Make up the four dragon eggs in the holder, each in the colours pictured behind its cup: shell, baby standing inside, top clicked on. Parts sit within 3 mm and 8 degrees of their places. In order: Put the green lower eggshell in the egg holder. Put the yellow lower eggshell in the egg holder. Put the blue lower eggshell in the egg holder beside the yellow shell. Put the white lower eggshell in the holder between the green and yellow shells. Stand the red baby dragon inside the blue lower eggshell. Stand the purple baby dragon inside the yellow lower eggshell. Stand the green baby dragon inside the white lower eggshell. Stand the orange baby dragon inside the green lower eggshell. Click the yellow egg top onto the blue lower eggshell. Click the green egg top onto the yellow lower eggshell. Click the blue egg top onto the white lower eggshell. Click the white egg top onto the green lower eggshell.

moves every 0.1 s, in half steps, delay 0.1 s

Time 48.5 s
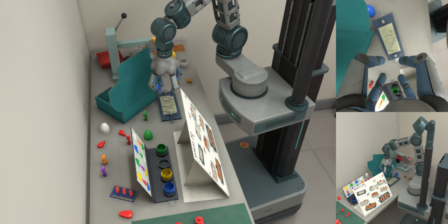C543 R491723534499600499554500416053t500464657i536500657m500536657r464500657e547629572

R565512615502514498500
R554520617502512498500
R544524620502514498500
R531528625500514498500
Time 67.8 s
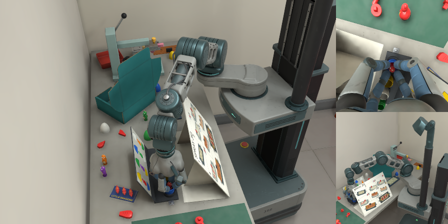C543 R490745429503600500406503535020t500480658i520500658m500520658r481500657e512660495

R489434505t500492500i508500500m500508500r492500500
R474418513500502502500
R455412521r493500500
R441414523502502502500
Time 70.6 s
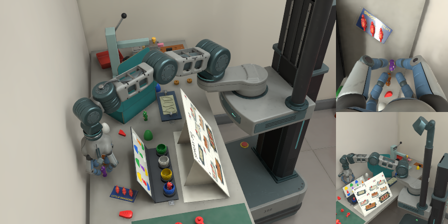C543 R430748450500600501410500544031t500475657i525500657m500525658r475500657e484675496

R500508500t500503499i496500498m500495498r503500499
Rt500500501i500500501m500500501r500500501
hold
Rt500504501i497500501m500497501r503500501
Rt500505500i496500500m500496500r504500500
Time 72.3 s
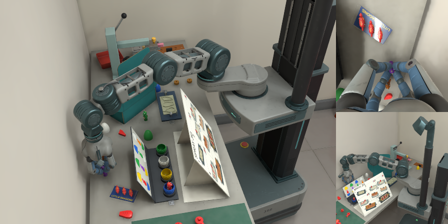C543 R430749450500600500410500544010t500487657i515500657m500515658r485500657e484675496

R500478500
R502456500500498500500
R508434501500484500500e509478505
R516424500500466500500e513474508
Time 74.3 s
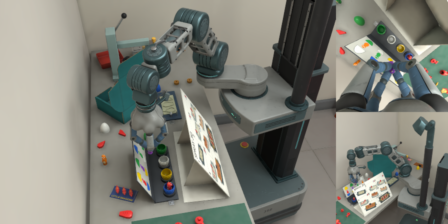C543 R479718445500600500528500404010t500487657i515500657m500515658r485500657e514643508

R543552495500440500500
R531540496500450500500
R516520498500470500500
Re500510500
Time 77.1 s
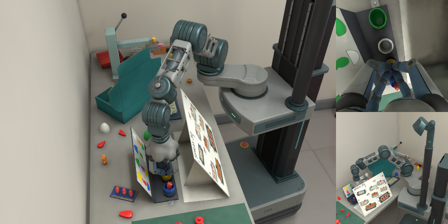C543 R488747445507600499566495425009t500487657i515500657m500515657r485500657e511651504

R502498500t500498500i502500500m500502500r498500500
R502498500t500496500i504500500m500504500r496500500
R500484502t500496500
R500464502t500497500r497500500
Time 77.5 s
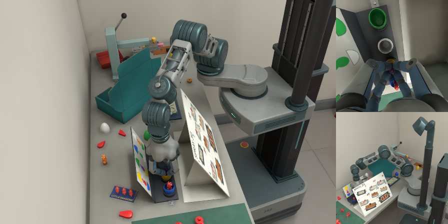C543 R488747445507600500566495425016t500484657i518500657m500519658r482500657e511650504

R497450510500500502500t500488500i510500500m500510500r489500500
R493452521500500504500t500489500m500508500r491500501
R485456544501512506500m500507500
R475458570499532506500r497500500
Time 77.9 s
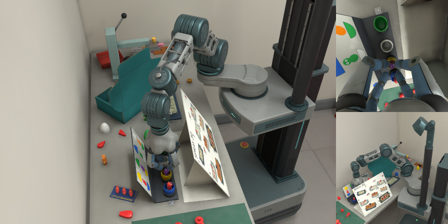C543 R487737448505600499565496424034t500473658i526500658m500527658r474500657e513645511

R467460587497550508500
R464464594497564508500r499500500
R462468594497574506500
R458472596495582505500
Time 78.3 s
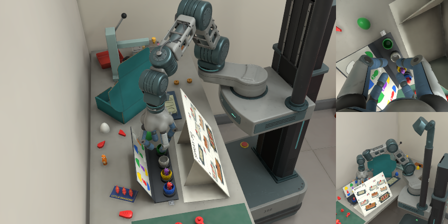C543 R480729466498600497532497405038t500472658i528500658m500528658r472500657e517638528

R454478595493590505500
R454484595495594507500e517492562
R454494595497596508500
R458504596497596508500
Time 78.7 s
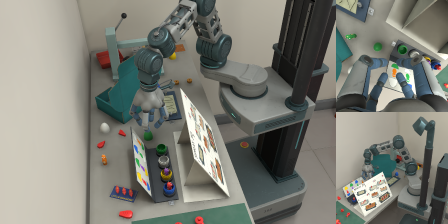C543 R470725486491599496467493406038t500472658i528500658m500528658r471500658e521635541

R463520592499594508500
R475534592501590508500
R487544591503582508500
R499550591503576508500
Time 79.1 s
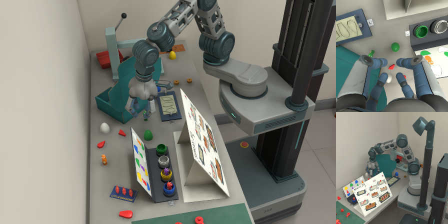C543 R463730506485599504416489447038t500472658i528500658m500528658r471500658e522634547

R505550579503564506500
R508542563503548504500
R507528539502530502500
R504512517
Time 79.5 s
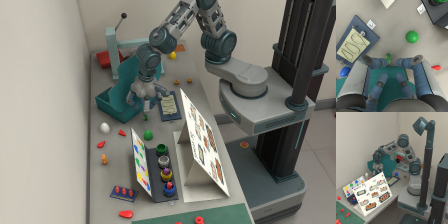C543 R464740521484598512402486485038t500472658i528500658m500528658r471500658e522635549

hold
hold
R498514500
R498528500
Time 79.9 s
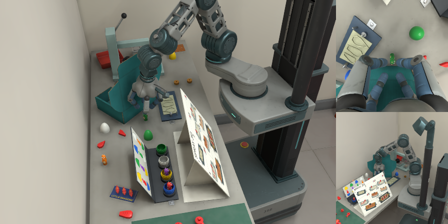C543 R465740522484598513402485488038t500472658i528500658m500528658r471500658e521635549

R498536500
R500532500t500505500i495500500m500495500r505500500
R502524500t500503499i496500498m500495498r505500498
R500516500t500504500i496500500m500496500r504500500
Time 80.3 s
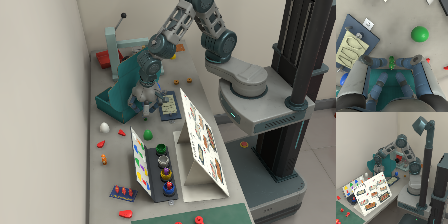C543 R464747523484598513402486488034t500474658i526500658m500527658r473500658e518637546

Rt500503499i496500499m500496499r504500499
Rt500502501i499500501m500499501r501500501
Rt500502499i497500499m500496499r504500499
Rt500503501i497500501m500496501r503500501
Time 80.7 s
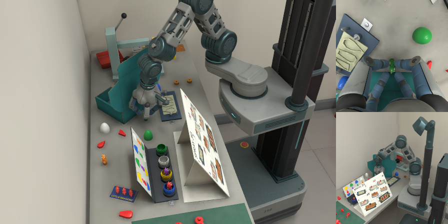C543 R464749523484598513402486488027t500477657i523500657m500523657r477500657e518637546

Rt500505500i496500500m500496500r504500500
Rm500496501r504500501
Rt500505500i496500500m500495500r505500500
Rt500505500i496500500m500495500r505500500
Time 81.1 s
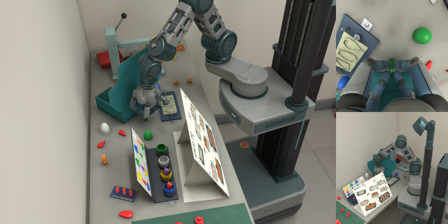C543 R464749523484598513402486488017t500482657i519500657m500518658r481500657e518637546

Rt500505500i496500501m500494500r505500500
Rt500501500i496500500m500499500r505500500
Rt500502499i499500499m500497498r502500499
Rt500505498i494500497m500492496r506500497
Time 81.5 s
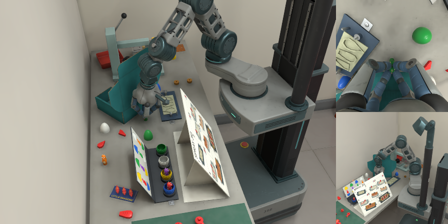C543 R464749523484598513402486488012t500484658i516500658m500516659r485500658e518637546

Rt500508496i490500495m500488494r510500494
Rt500509495i488500493m500486493r512500493
Ri489500494m500487493
Rt500508496i489500494
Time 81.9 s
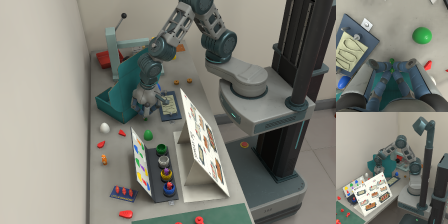C543 R464749523484598513402486488009t500486657i515500657m500514658r486500657e518637546

hold
hold
R500480500
R500458498500498500500
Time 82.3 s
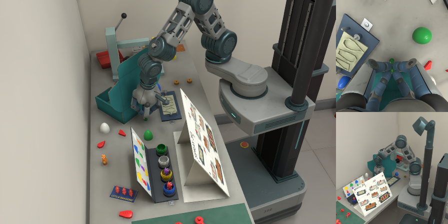C543 R464749523484598513402486488009t500486657i515500657m500514657r486500657e519637547

R498444486500484500500
R495440471500466500500
R493434455502448500500
R493432445502436500500
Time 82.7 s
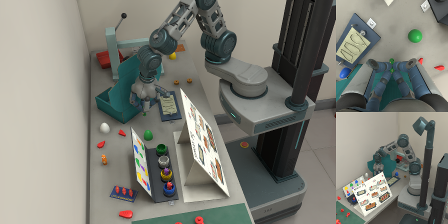C543 R464737518482598510405485472009t500486657i515500657m500514657r486500657e523633549

R496434435500426500500
R498440429500420500500
R505450424500412500500
R510460421500408500500
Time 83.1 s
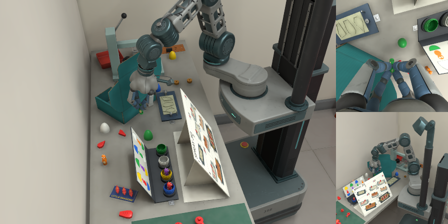C543 R463723504479598499434485426009t500486657i515500657m500514657r486500657e525632549

R518472418500406500500
R526482415500404500500e490508483
R534496416500404500500e485512476
R540510418500404500500e483512472
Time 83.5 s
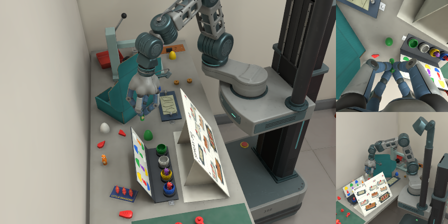C543 R467718486484598487496486401009t500486657i515500657m500514657r486500657e523633545

R544520421500408500500e480516465
R545526425498414500500e477516459
R547530429498422500500
R546534435498428500500
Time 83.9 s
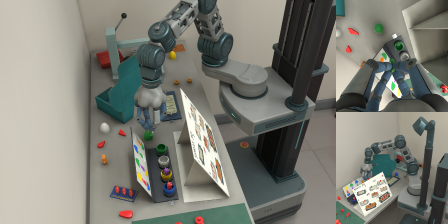C543 R477722470496598480557486419009t500486657i515500657m500514657r486500657e519636537

R541530446500436500500
R531522463500448500500
R517510480500470500500
R505504495498488500500
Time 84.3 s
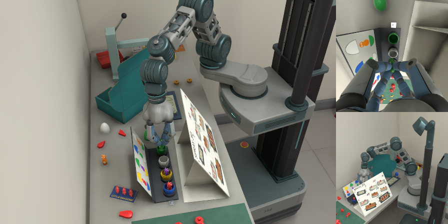C543 R485728460505598480586486450009t500486657i515500657m500514657r486500657e516638530

hold
hold
hold
R500522502500498496500
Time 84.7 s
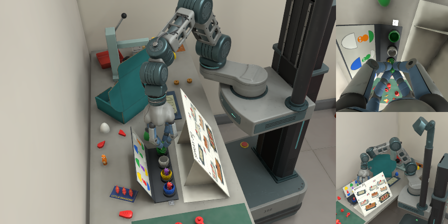C543 R485728459505598480587486453009t500486657i515500657m500514657r486500657e516638530

R498546502503494494500
R498562502
R498562502502496498500
R500552502
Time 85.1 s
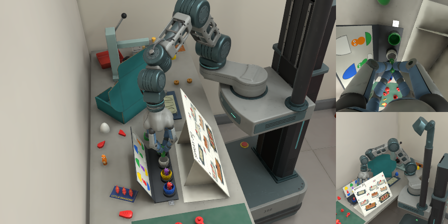C543 R485738460508598481588484455009t500486657i515500657m500514657r486500657e512642526

R500542500
R502528500
R500518500
R500510500
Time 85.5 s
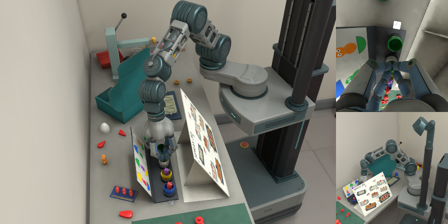C543 R485746460509598482588484456009t500486657i515500657m500514657r486500657e511644524

R500506500
hold
hold
hold
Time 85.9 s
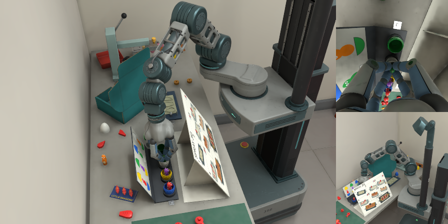C543 R485747460509598482588484456009t500486657i515500657m500514657r486500657e511645523

hold
Rt500504498i494500497m500493497r506500497
R500498500t500501500i499500500m500499500r501500500
R500496500t500498500i502500500m500502500r498500500
R500492500t500496500i504500500m500504500r496500500
R500472500500502500500
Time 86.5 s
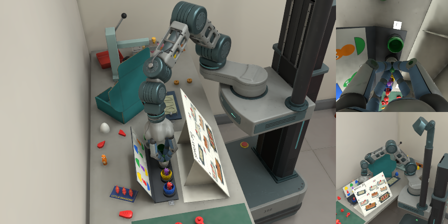C543 R485746460509598482588484455014t500484657i518500657m500517658r484500657e511644524

R496446502500506500500t500501500i500500499m500500499r500500499
R483424504502520502500t500490500i510500500m500510500r490500500
R469414506503534504500i509500500
R453412508506548503500m500509500e508486519
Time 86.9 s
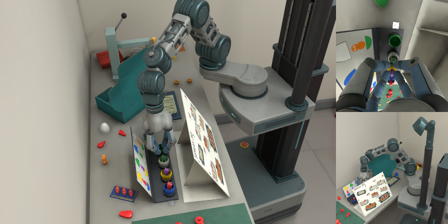C543 R481732461504598482581486444029t500476657i525500657m500524658r477500657e514639528

R439416509506556503500r495500500
R424426509508562501500
R417438506508566501500
R411462503508570499500
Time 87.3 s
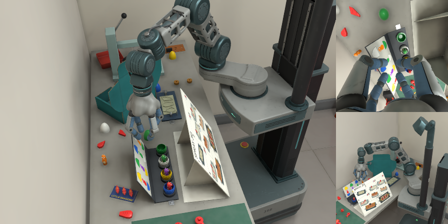C543 R466716463496599487550490414036t500472657i528500657m500528657r472500657e512639528

R409484503508574497500
R407512499509574495500
R410534497507574495500
R417558500507572495500
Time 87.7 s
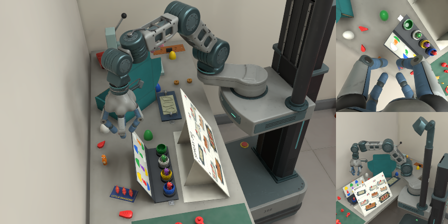C543 R447716463495600495498495400036t500472657i528500657m500528657r472500657e501645517

R425574501505568495500
R434586500504562497500
R441588501502558496500e449566470
R456578501500550496500
